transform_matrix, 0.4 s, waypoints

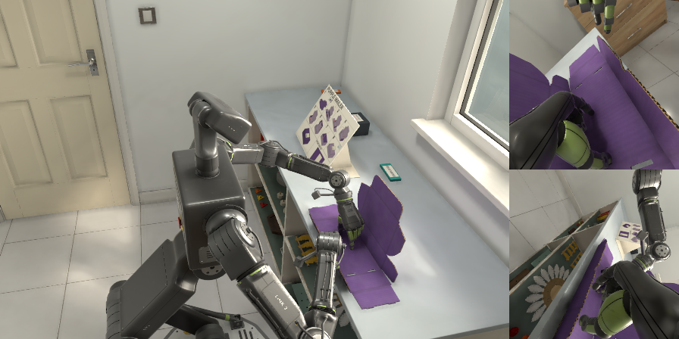R 394 -108 853, 46 0 -89, 1 100 1, 30, tips 15 16 124, 15 77 125, 6 44 74, -10 40 66, -21 39 60. L 518 39 777, 6 0 -100, -7 100 0, 45, tips 15 -6 125, 15 -89 126, 6 -43 74, -10 -41 66, -21 -40 59. Base. Camera -123 -1035 1905, 22 80 -56, 97 -25 1
right matrix: -0.887 0.006 0.461 0.394 0.008 1.000 0.002 -0.108 -0.461 0.005 -0.887 0.853; gripper: 0.030; thumb: 0.015 0.016 0.124; index: 0.015 0.077 0.125; middle: 0.006 0.044 0.074; ring: -0.010 0.040 0.066; little: -0.021 0.039 0.060
left matrix: -0.996 -0.069 0.063 0.518 -0.070 0.998 0.001 0.039 -0.063 -0.004 -0.998 0.777; gripper: 0.045; thumb: 0.015 -0.006 0.125; index: 0.015 -0.089 0.126; middle: 0.006 -0.043 0.074; ring: -0.010 -0.041 0.066; little: -0.021 -0.040 0.059
base: 0.000 0.000 0.000

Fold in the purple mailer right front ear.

right matrix: -0.886 0.004 0.463 0.401 0.006 1.000 0.003 -0.066 -0.463 0.005 -0.886 0.815; gripper: 0.031; thumb: 0.015 0.015 0.124; middle: 0.006 0.044 0.075; ring: -0.010 0.040 0.067; little: -0.021 0.039 0.059
left matrix: -0.996 -0.069 0.057 0.516 -0.069 0.998 0.002 0.042 -0.057 -0.002 -0.998 0.768; gripper: 0.049; thumb: 0.014 -0.003 0.125; index: 0.015 -0.089 0.125
